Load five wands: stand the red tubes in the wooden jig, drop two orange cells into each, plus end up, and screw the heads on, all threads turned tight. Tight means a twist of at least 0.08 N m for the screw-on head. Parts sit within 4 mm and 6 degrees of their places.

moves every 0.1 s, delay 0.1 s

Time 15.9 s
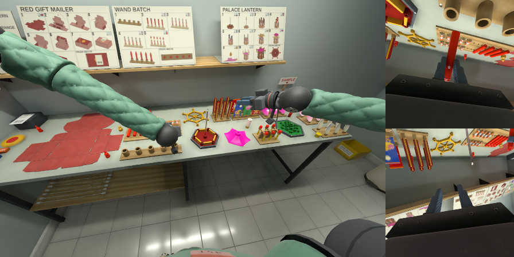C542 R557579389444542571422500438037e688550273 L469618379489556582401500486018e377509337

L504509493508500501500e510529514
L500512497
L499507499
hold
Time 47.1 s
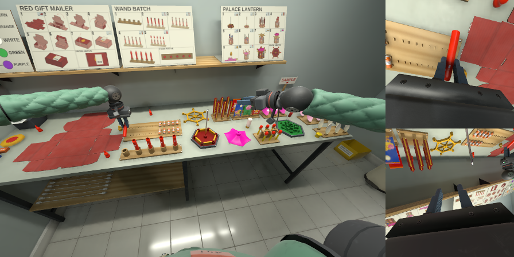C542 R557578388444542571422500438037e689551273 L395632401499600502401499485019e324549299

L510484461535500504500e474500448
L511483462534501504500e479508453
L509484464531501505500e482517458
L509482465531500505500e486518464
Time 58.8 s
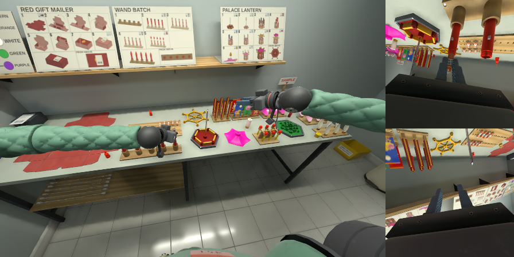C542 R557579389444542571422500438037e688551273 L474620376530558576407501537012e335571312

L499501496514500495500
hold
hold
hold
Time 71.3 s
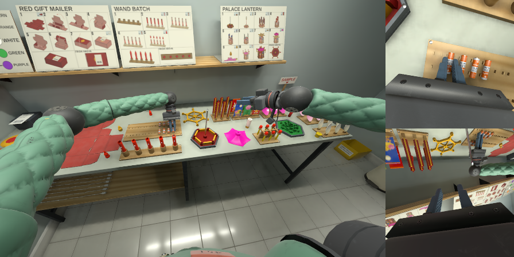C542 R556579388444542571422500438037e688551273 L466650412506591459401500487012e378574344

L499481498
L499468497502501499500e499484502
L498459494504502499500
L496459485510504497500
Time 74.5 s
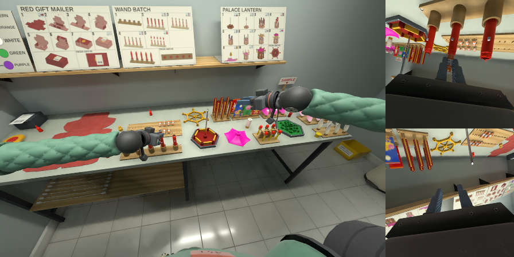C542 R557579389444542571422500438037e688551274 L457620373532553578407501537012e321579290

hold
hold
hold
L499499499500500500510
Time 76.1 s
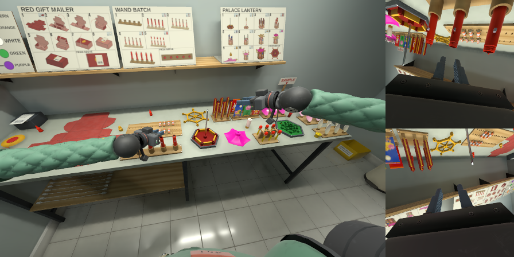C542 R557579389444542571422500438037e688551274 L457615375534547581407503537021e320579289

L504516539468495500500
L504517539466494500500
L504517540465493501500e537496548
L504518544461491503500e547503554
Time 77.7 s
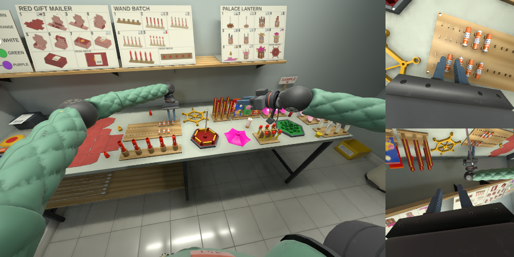C542 R556578388444542571422500438037e688551272 L463643431508590458402500482021e390570349

hold
L499505499
L499511500
L499514500
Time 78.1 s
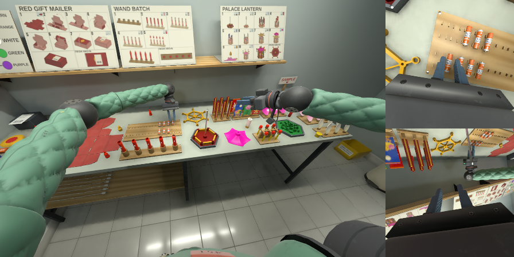C542 R556578388444542571422500438037e688551272 L463644431508591459402500482021e390571349

L499512500
L499507499
L499501498500499500479
L499499498
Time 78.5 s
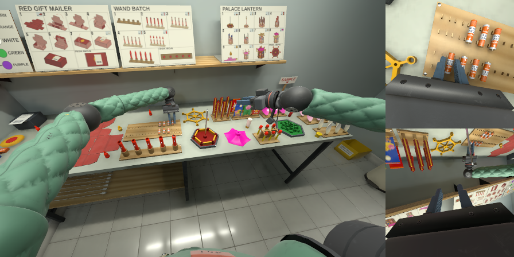C542 R556579388444542571422500438037e688551272 L463650432508591459402500482021e391574349

hold
hold
L499498499
L499491499
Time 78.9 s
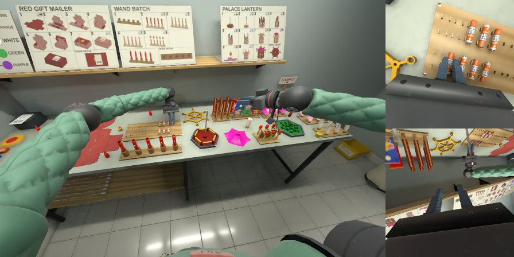C542 R556578388444542571422500438037e688551273 L463650432508591458402500482012e391574349

L499481498501500500500
L499467496502501500500e499485502
L499458492503502499500e492480499
L498460481509504497500e472481490
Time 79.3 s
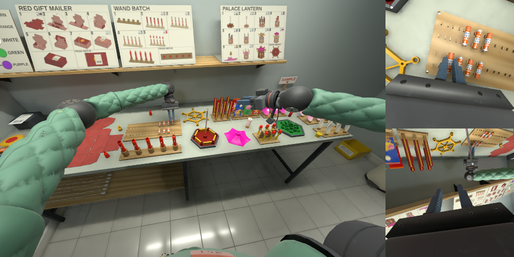C542 R556578388444542571422500438037e688550272 L463640431507591460402500483012e389570349

L496469468515507495500e454485480
L494476457521510494500
L494479451524511494500
L495480448525512494500
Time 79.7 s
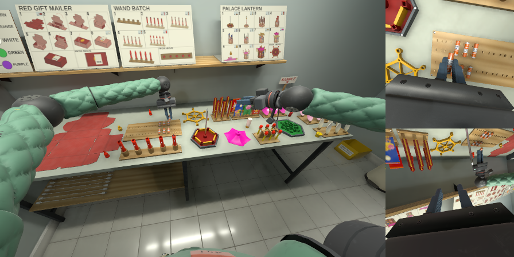C542 R556578388444542571422500438037e688551273 L461628417510598483401509496012e368561340

L495479446526513495500e448494460
L495478446527513497500e454493460
L495477445527513499500e456492459
L495478447526512500500
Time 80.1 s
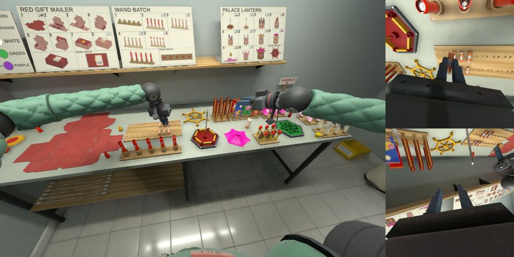C542 R557579389444542571422500438037e688551273 L459620395516597520403512519012e344559322

L495478450525511501500
L496484461520509501500
L497493472514506501500
L498504486507503501500
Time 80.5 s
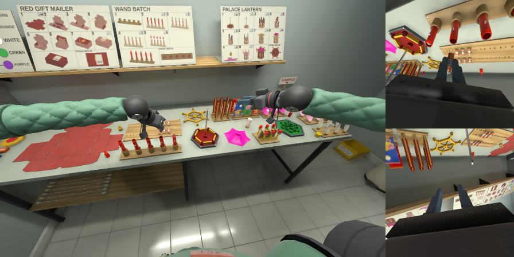C542 R557578389444542571422500438037e688551274 L458612377520586548406502535012e330557307

L499512494
L499510499
hold
hold
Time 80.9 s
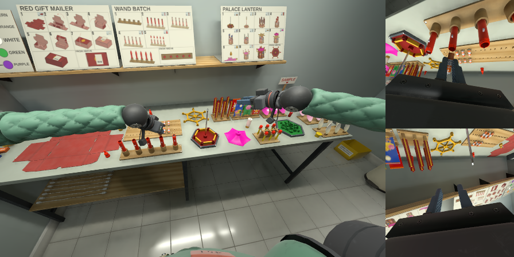C542 R557578389444542571422500438037e688551273 L457615374520584551407500537012e328560304

hold
hold
L499503499e501499502
L499506499
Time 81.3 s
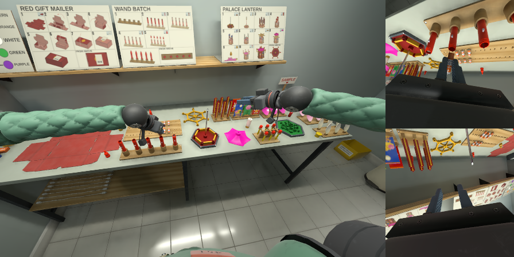C542 R557578389444542571422500438037e688551273 L457615374520584551407500537012e328560304

L500506499
L500505498501500499500
L500502500503500498500
L499500501506500497500
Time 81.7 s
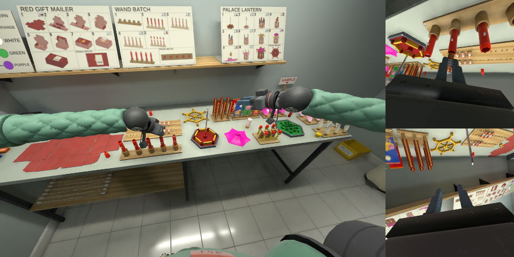C542 R557579389444542571422500438037e688551273 L457619374521583551407500537012e328561304

L499500499512500495500
L498500497517500493500
L498500495521500492500
L498501495522500492500
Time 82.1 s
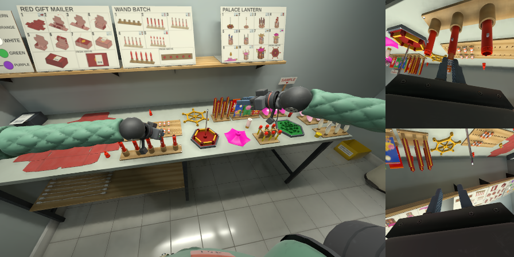C542 R557579389444542571422500438037e688551273 L457619374527570566407501537012e324567299

L498502495523500491500e492535474
L498502495522500491500
L499500496514500495500
hold
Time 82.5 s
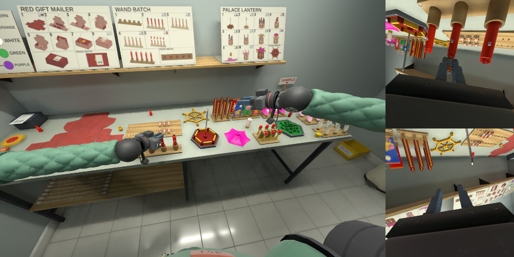C542 R557579389444542571422500438037e688551274 L457621373533544583407501537012e320581287

hold
hold
L499499499500500500510
L499499499500500499509
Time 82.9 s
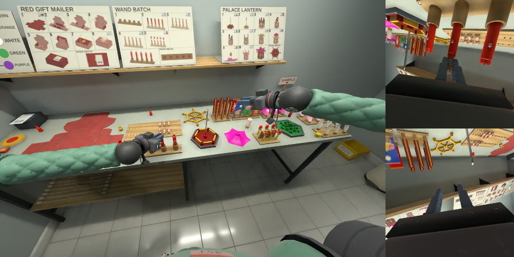C542 R557579389444542571422500438037e688551273 L457620373534542584407500537012e320583286

hold
hold
L499499499
hold
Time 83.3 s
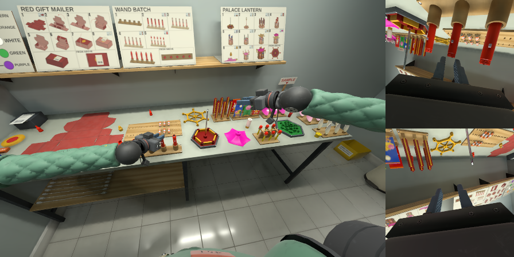C542 R557579389444542571422500438037e688551274 L457620373534542584407501537021e320584286

L499497499
L499490499
L499482499
L500483503495500500500
L500490509488499500500
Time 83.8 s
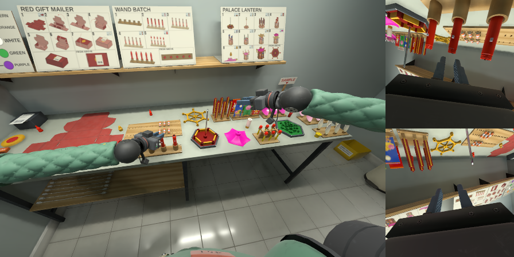C542 R557579389444542571422500438037e688551274 L457617373534542584407501537021e320582286

L501503517479498500500e511472528
L501513522472497500500e516469535
L501517525467495501500e522470541
L501518525465494502500e527479543
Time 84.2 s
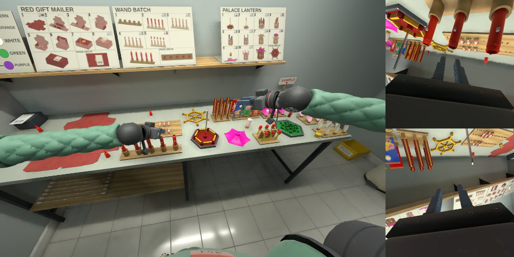C542 R557579389444542571422500438037e688551274 L457618380532564570406511533021e323571296

L501517525464494502500e532488544
L501518527461492504500
L501519529457490506500
L502518530456489508500
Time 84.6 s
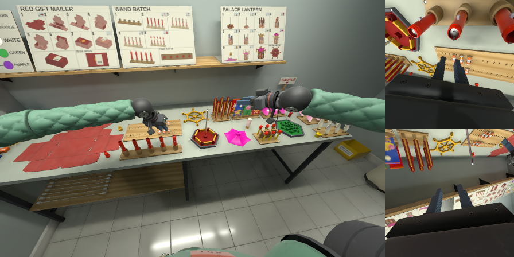C542 R557578389444542571422500438037e688551273 L458626392523593530403519514021e336564314

L502517530457489509500
L502515527462491510500
L500518522473494508500
L499521517483496506500e544513526
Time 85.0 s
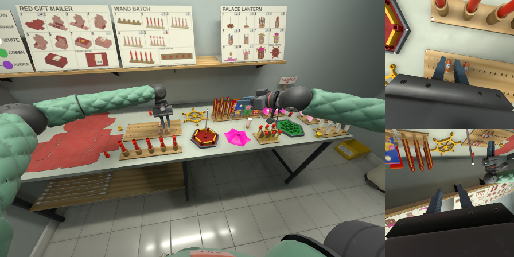C542 R557579389444542571422500438037e688551273 L459634404510596473401508490021e360565334

L497522511e528513515
L497517507e516510508
L497511503
hold
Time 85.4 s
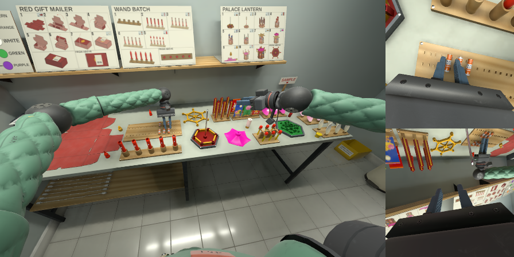C542 R556579388444542571422500438037e688551272 L458643410506591458401501486021e370570340

L500499499
hold
L499501499
L499506499
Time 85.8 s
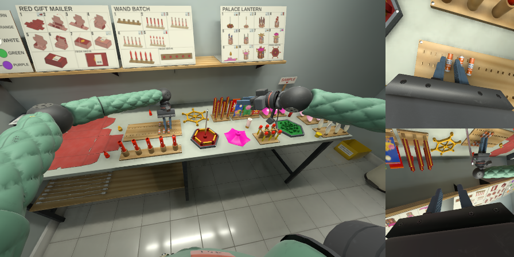C542 R557579388444542571422500438037e688551273 L458644411506591459401500486021e371570341

L499511499499500500500
L500514499
L500512500
hold
